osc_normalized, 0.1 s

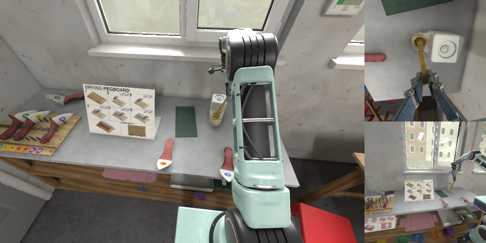R 677 -50 238, 5 -25 -97, 98 19 0, 13. Base. Head 6 49. Camera -2 143 763, 66 7 -75, 10 -99 0

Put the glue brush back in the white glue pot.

[-0.001, 0.004, 0.005, 0.000, 0.000, 0.000, 0.87, 0.000, 0.000, 0.000, 0.000, 0.000]
